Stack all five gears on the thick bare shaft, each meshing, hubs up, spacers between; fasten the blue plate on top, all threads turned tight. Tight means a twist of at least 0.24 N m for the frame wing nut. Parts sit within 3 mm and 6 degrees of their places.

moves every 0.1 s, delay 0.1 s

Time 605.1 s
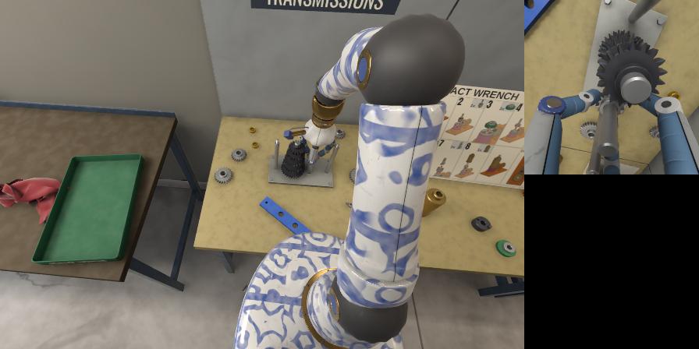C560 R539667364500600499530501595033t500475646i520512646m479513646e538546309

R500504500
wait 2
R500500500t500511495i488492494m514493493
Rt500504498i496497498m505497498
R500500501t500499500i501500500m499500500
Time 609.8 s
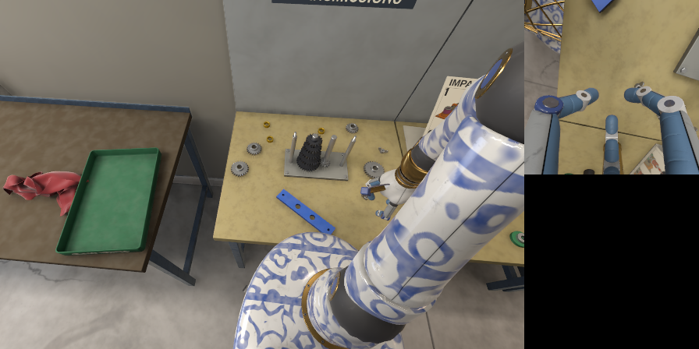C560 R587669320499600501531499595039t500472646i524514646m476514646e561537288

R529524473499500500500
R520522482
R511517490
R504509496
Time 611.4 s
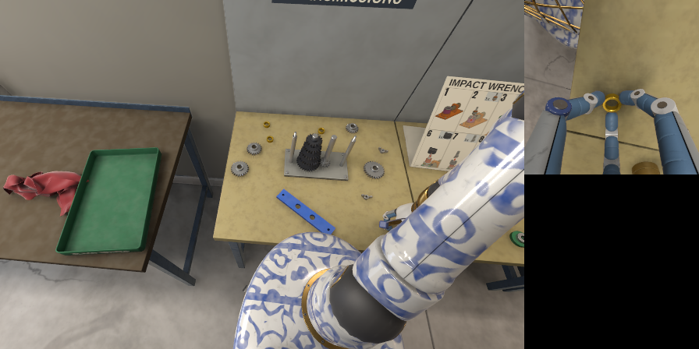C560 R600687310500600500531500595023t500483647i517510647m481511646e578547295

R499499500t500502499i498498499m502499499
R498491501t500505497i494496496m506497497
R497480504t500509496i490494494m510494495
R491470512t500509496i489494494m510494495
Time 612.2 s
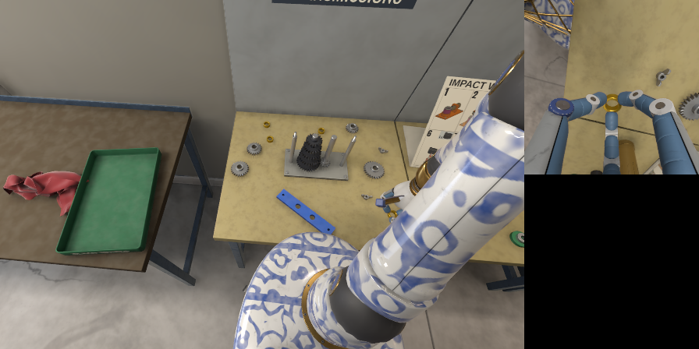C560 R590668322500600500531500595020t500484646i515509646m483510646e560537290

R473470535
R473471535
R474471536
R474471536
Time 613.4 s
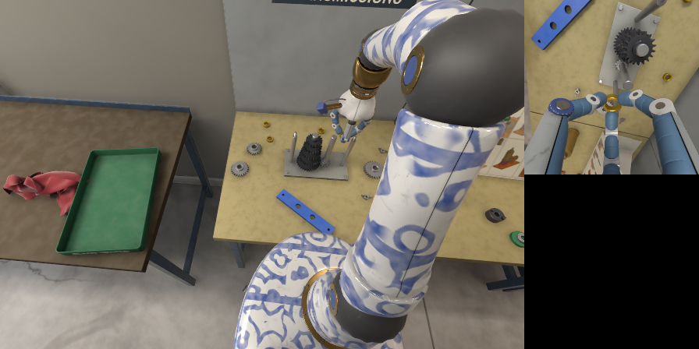C560 R555641368500600499531501595020t500484646i515509646m483510646e543539298

R493511510
R498507502
hold
R500500500501500500500
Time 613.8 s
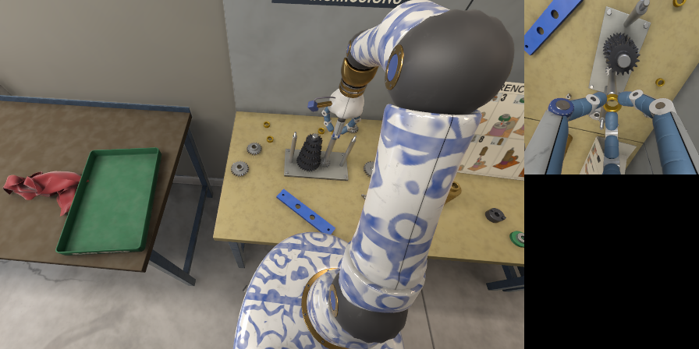C560 R552644370500600500531500595020t500484646i515509646m483510646e543540301

hold
hold
R500503499499500499500
R500506499498500498500
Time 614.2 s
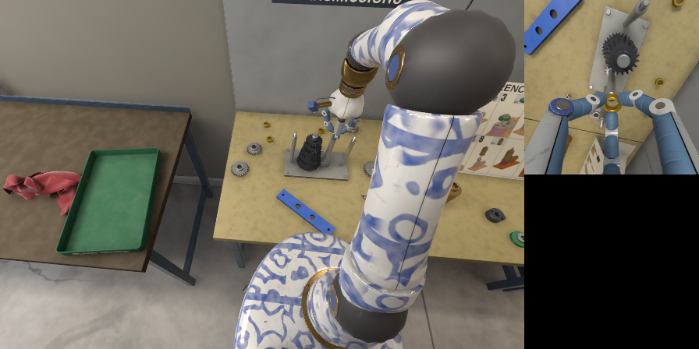C560 R552645370500600500531500595020t500484646i515509646m483510646e543541301

R500510499498500498500
R499512500
R499516500
R500520500
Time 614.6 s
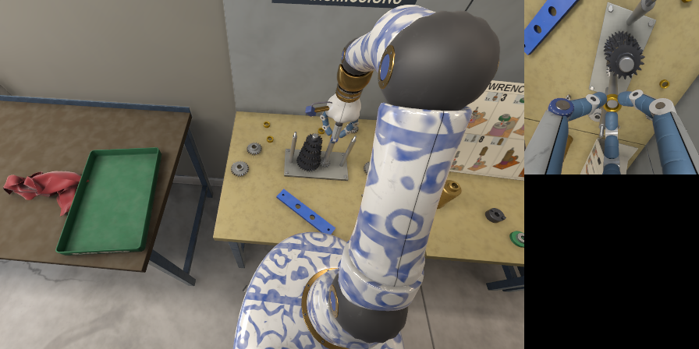C560 R552650370502600498531501595020t500484646i515509646m483510646e542542304

R500527499
R500533499
R500533500
R500528500
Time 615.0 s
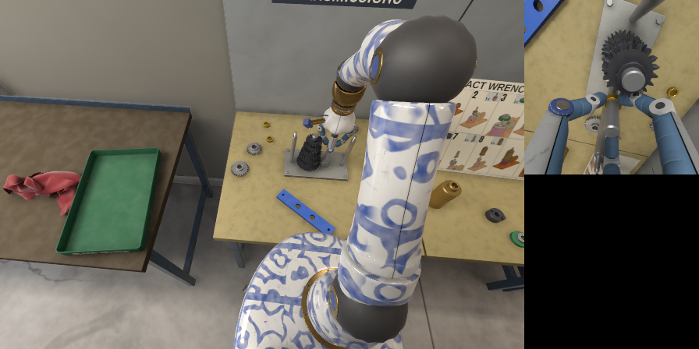C560 R552663370502600498531501595020t500484646i515509646m483510646e542547311

R500520500
R500512499
R500505499
R500501500
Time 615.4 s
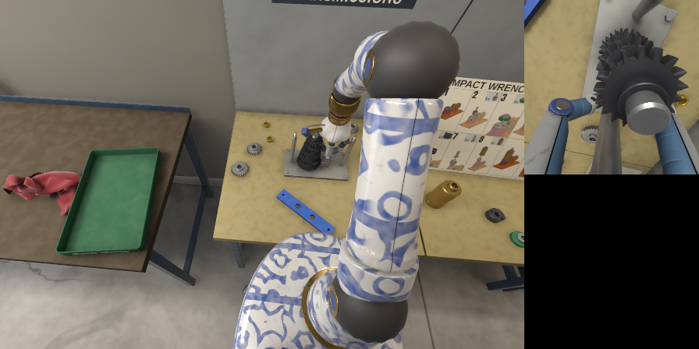C560 R552669370502600498532501595019t500484646i515510646m483510646e542550314

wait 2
Rt500504498i496496498m505497498
R500501500t500501500i500500501m501500500
Rt500499500i501501500m499501500
R500499501t500498500i502501500m499501500
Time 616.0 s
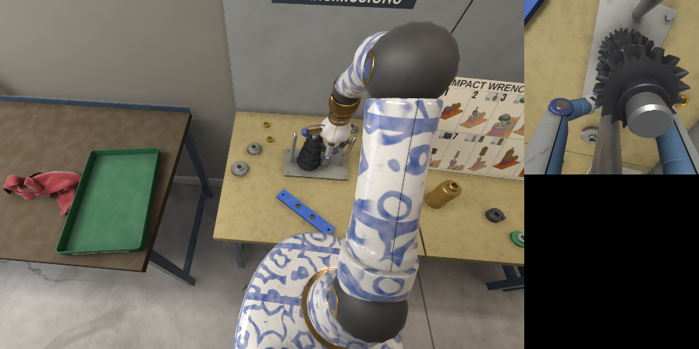C560 R552669370502600498532501595022t500483647i515511647m482510646e542550314

R500488501t500498499i502501499m498501499
R500474501t500497500i503501500m498501500
R500459500t500490500i508503500m492504500
R501450502t500485501i513506501m488507501
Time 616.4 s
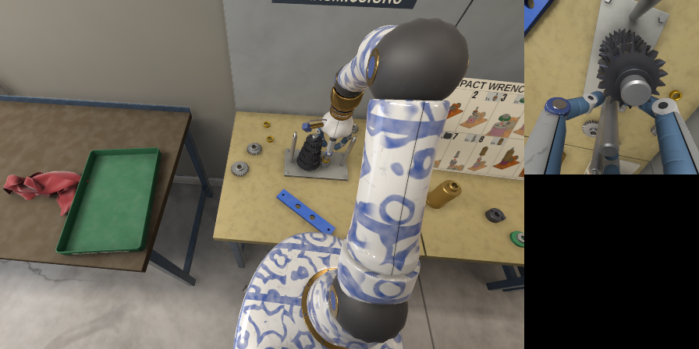C560 R552659371502600498531501595029t500479646i518512646m479512646e542546309

R508452510t500482500i516508500m485509500
R517461521i512506500m490506500
R526480532m495503500
R533497539501500500500
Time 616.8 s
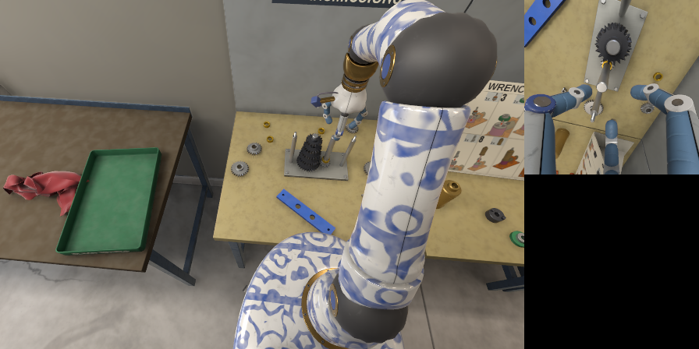C560 R559643379502600498531501595062t500461646i533519646m466520646e545545308

R534513541510498498500t500499500
R532524538519496496500
R529532533522495494500
R527538531520495494500
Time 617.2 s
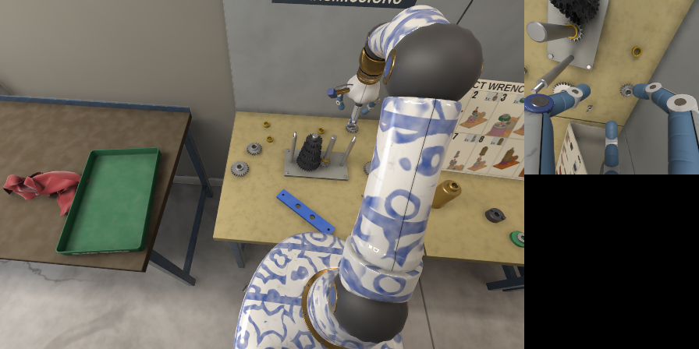C560 R572652396506598519527480594063t500461646i534520646m465520647e550551315

R524542529513494496500
R523544528505493497500
R521544526495493500500
R518541523486494503500
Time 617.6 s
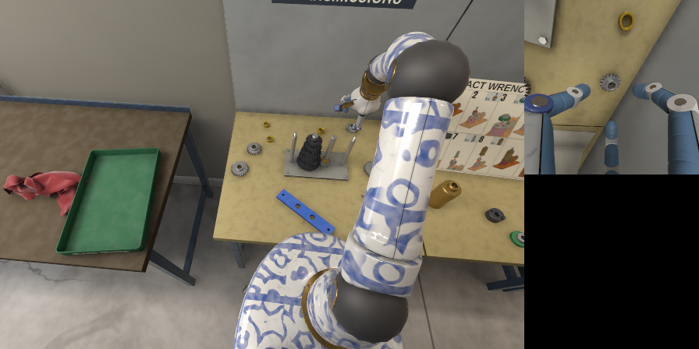C560 R582669408507596526517473595063t500461646i534520646m465520647e558565325

R512533516482496505500
R506524510481497505500
R503512504487498504500
hold
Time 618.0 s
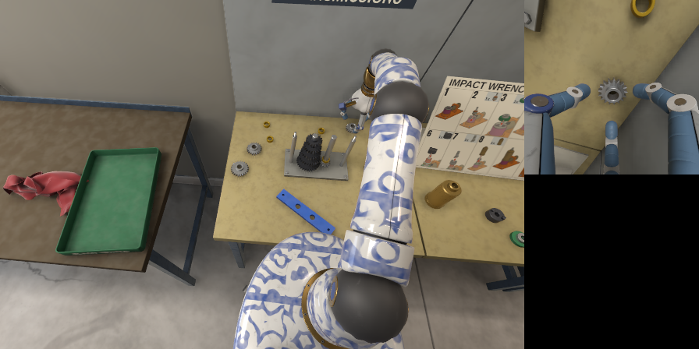C560 R585680411499600501513499599063t500461646i534520646m465520647e563593336

hold
hold
R500509502500498499500
R500517502499496499500
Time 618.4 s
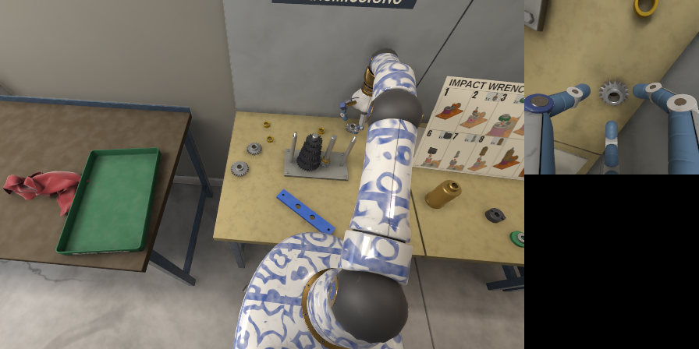C560 R585681412499600501512500599063t500461646i534520646m465520647e563595337

R500518502
R500512501
R500506500501500500500
hold
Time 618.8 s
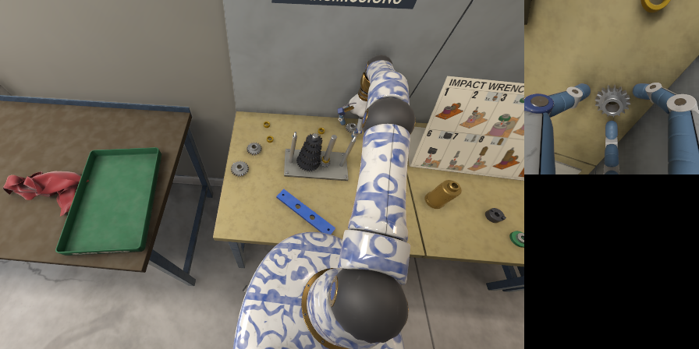C560 R585687412500600500509500600063t500461646i534519646m465520647e563599338

hold
hold
Rt500505500i496498500m504498500
hold
Rt500505500m504498500
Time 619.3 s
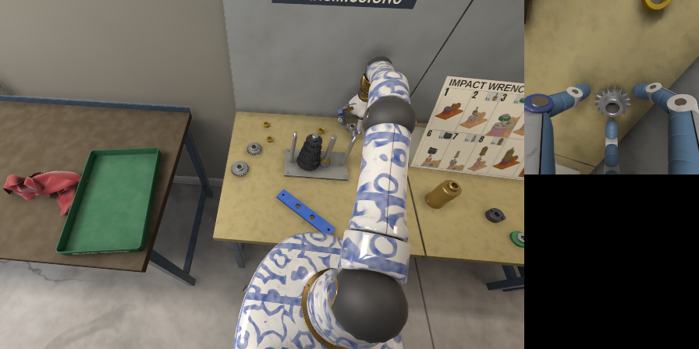C560 R585687412500600500509500600060t500463646i533519646m467519647e564599338

Rt500505500i496498500m504498500
Rt500505500i497498500m504497500
Rt500505500i497498500m504497500
Rt500505500i497498500m504497500
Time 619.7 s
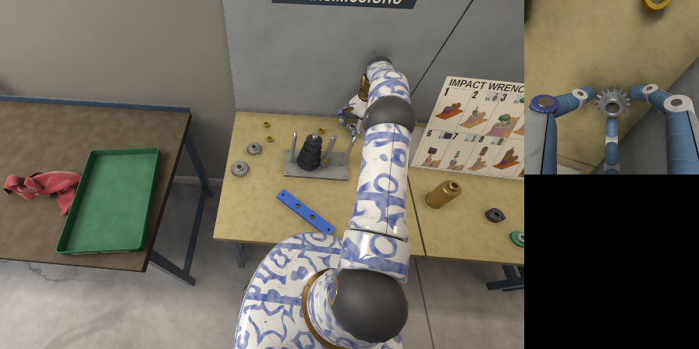C560 R585687412500600500509500600050t500469646i529517646m471517647e564599338

Rt500505500i497498500m504498500
Rt500499500i497498500m504498500
Ri501500500m504498500
Rt500504499i497498499m504498499
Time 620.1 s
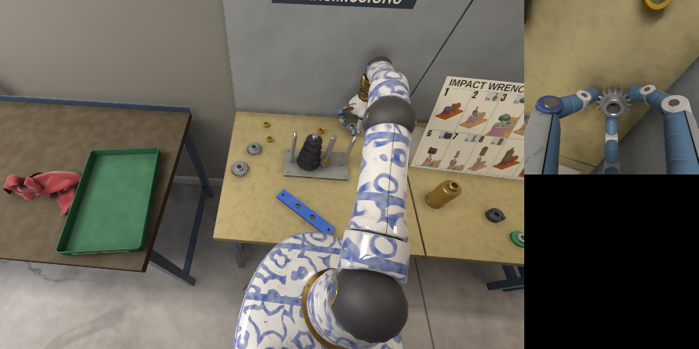C560 R585687412500600500509500600045t500471647i528516646m474515647e564599338

Rt500511497i489494497m511494496
Rt500517494i482490493m518490492
Rt500516494i480488492m519489491
R500497500
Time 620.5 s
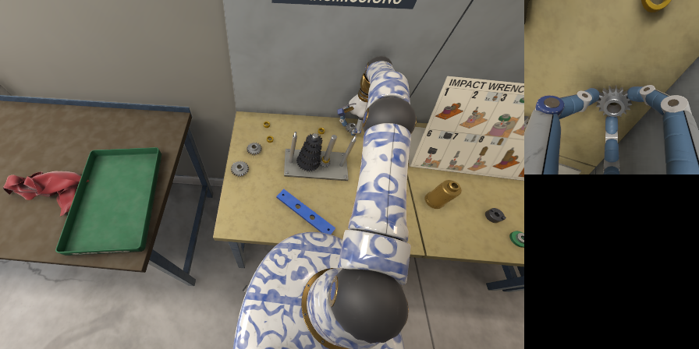C560 R585687412500600500509500600040t500474646i527516646m477513646e564599338

R500491499i481488492m517491492
R497481496
R493469491500501500500
R487461484500502500500
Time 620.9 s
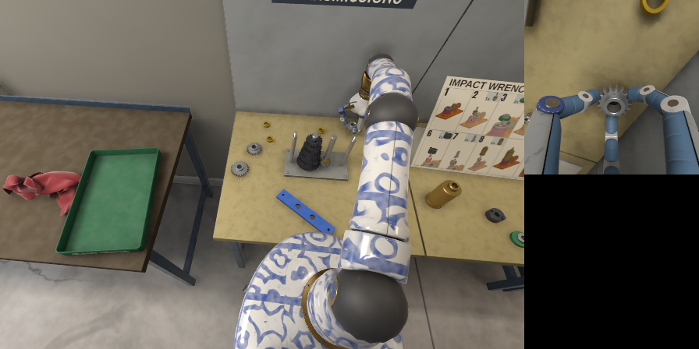C560 R584682411500600500510500600039t500474646i527516646m477513646e562590336

R482458475500503500500
R477458469500504500500m517493493
R474460467499504500500
R473461466499505500500
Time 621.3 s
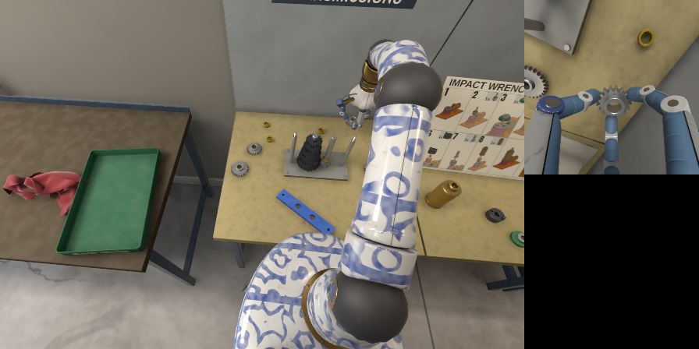C560 R576665400500600501514499599039t500475646i527516646m477513646e556566326

R473461466499506501500
R473463464499506501500
R472466464499505500500
R471472464499505500500
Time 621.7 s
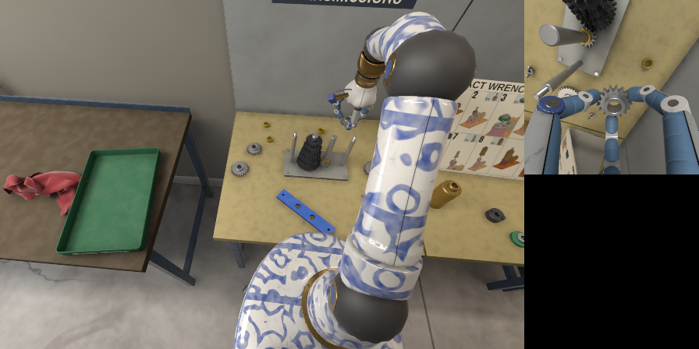C560 R565649385500600501522499597039t500475646i527516646m477513646e549548311

R472482465499505501500
R477493471499504501500
R484501480499503500500
R492503489
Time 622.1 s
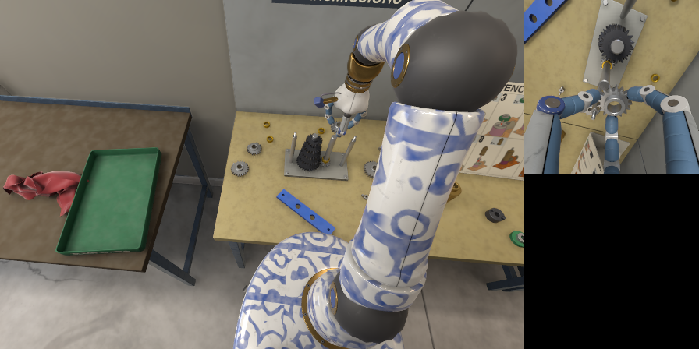C560 R554643372500600501528499596039t500475646i527516646m477513646e544540301

R497502496
R499500499499500501500
hold
Rm517494493
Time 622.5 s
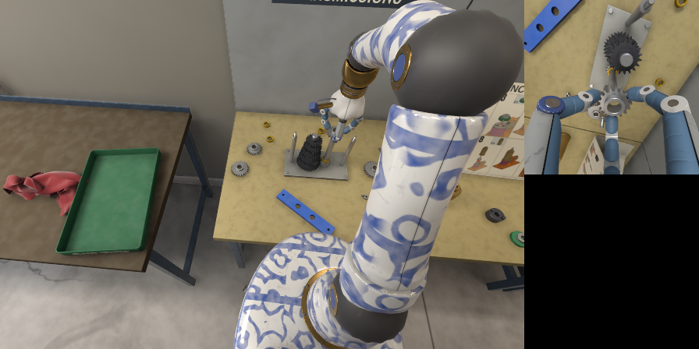C560 R553644370500600500529500596039t500475646i527516646m477513646e544540300

R501501500499500501500
R502505499499499503500
R502508499500498503500
R501510499500499502500
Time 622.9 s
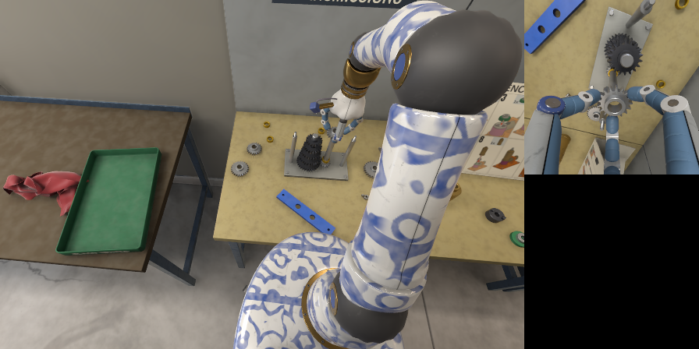C560 R553646370497600499528502596039t500475646i527516646m478514646e545541302

R500513500
R500517500
R500522500
R499528500
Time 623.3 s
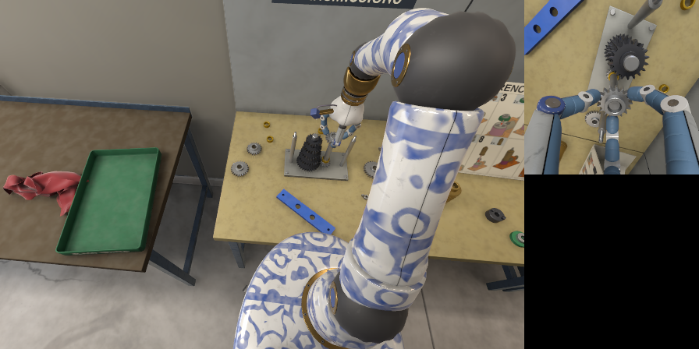C560 R553652370496600499528502596039t500475646i527516646m478514646e546543305

R499530500
R499529500
R500523500
R500514500
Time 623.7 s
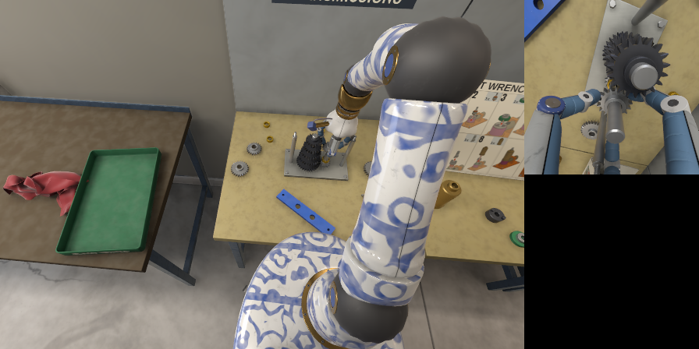C560 R553665370496600499528502596039t500475646i527516646m478514646e547548311

R499507500
hold
hold
hold
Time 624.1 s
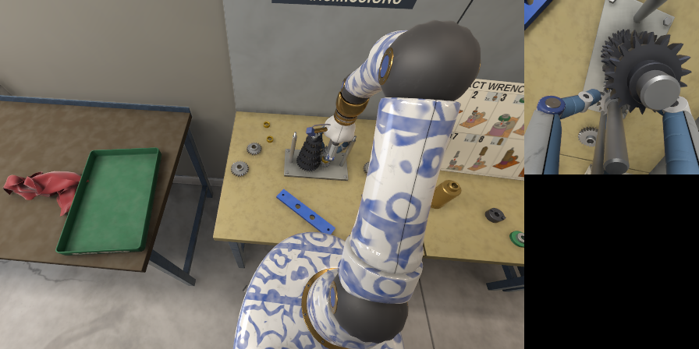C560 R553668370496600499528502596039t500475646i526517646m477514646e547549312

R499501500t500507497i490493496m509497497
Rt500499500i499500500m501500500
R500501501i501500500m499501500
R500499501t500499500i502500500
R500492501t500499500i502501500m499501500
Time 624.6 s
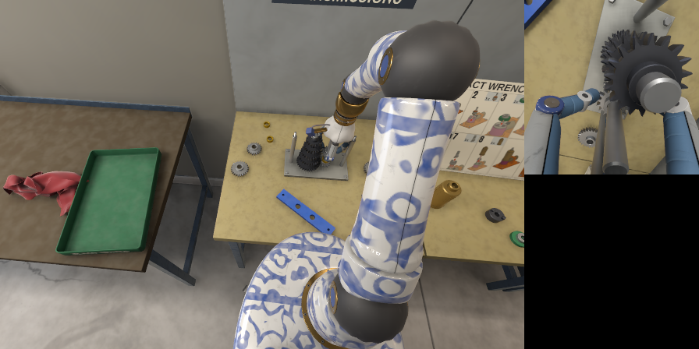C560 R553668370496600499528502596043t500473646i527517646m475514646e547549313

R500486501t500498500i503501500m499502500
R500489500t500493500i505502500m495503500
Rt500493500i503501500
Ri501499500m496502500
